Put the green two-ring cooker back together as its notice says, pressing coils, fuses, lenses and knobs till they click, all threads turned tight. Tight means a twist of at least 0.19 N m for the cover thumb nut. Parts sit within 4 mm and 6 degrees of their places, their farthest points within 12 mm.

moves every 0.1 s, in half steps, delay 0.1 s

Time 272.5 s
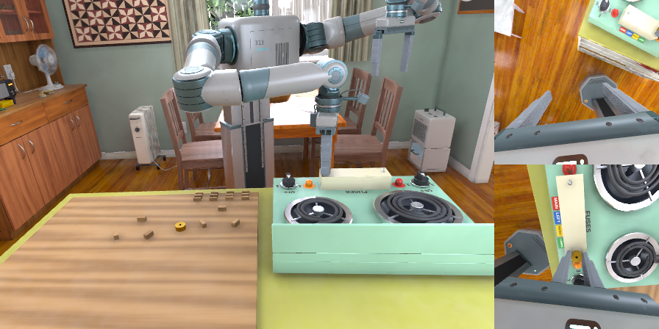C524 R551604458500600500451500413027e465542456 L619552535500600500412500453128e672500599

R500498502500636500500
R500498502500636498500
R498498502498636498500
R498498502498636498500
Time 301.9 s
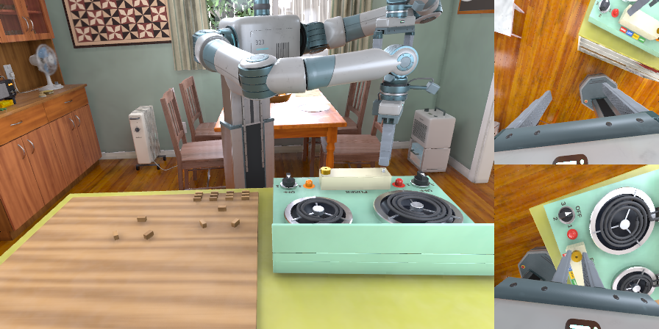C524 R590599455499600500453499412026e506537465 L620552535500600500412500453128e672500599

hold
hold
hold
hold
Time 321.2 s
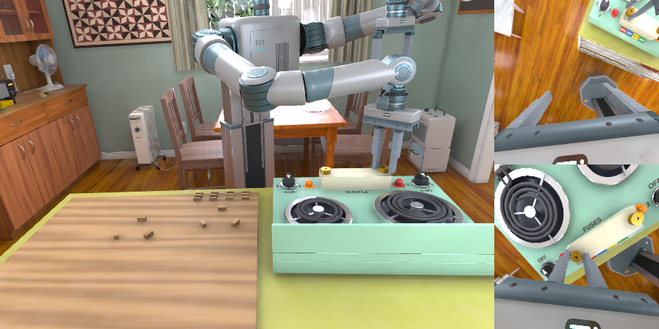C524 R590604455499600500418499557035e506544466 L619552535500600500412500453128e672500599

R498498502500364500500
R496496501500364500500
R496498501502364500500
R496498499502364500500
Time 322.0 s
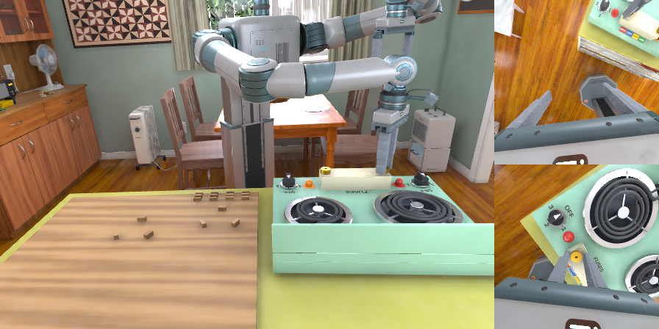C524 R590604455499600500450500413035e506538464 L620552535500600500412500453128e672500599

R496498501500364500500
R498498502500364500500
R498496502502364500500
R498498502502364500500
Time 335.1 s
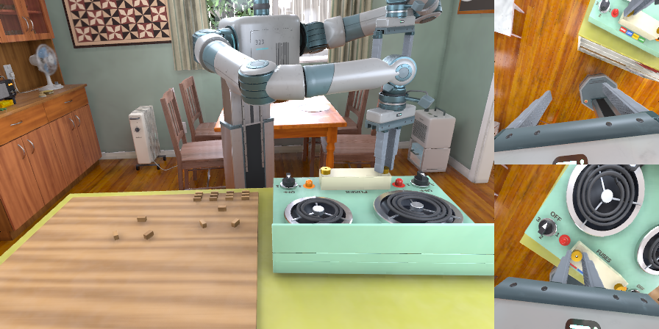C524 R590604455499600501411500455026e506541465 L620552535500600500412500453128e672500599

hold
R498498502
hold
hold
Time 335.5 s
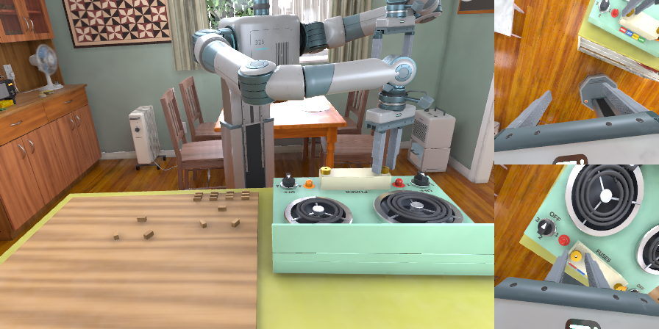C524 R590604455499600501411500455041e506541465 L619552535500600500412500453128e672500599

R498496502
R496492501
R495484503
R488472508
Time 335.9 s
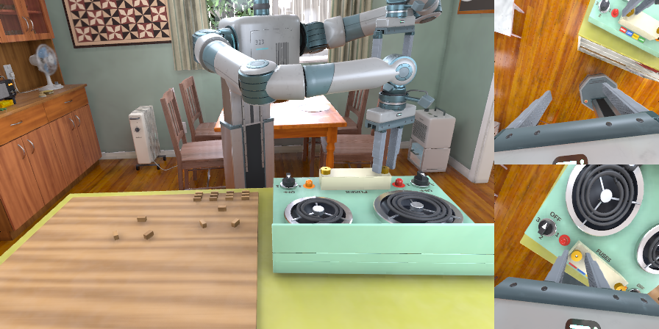C524 R590603455499600501411500455041e505540465 L620552535500600500412500453128e672500599

R478456518
R464438528
R454422540
R447414543500500500500e459456480
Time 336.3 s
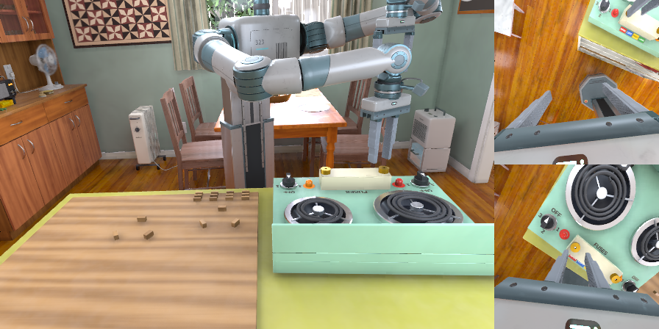C524 R585594459500600500411500455041e500536462 L620552535500600500412500453128e672500599

R450416542e463438481
R457432537
R466454528
R478474518
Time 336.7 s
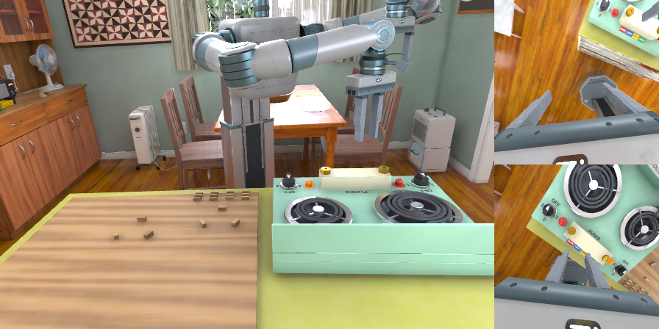C524 R578582465500600500411500455041e494527459 L619552535500600500412500453128e672501599

R488488508
hold
hold
hold
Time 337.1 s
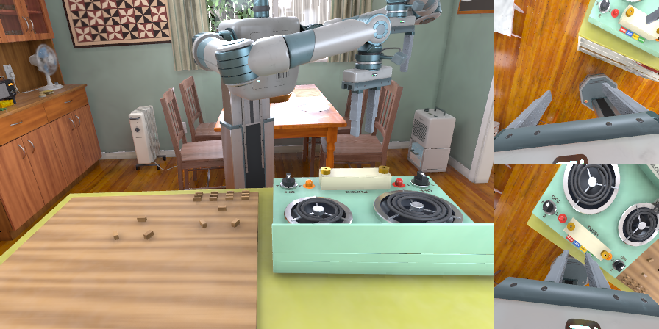C524 R577580466499600500411500455041e493527459 L620552535500600500412500453128e672501599

hold
hold
hold
hold
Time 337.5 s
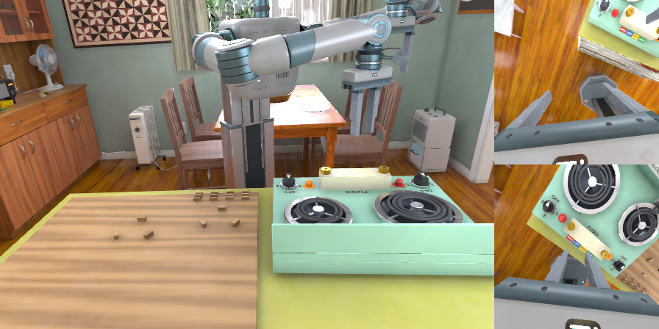C524 R577580466499600500411500455041e493527459 L619552535500600500412500453128e672501599

hold
hold
hold
hold
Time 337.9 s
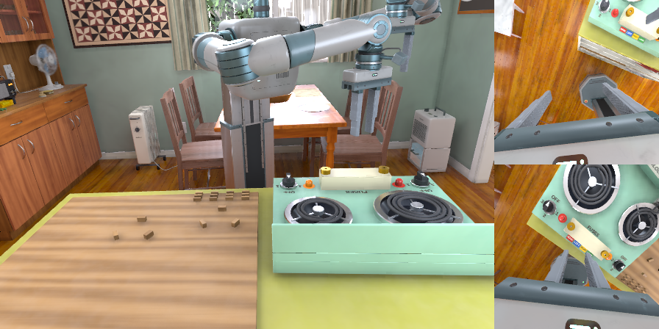C524 R577580466499600500411500455041e493527459 L619552535500600500412500453128e672501599

done
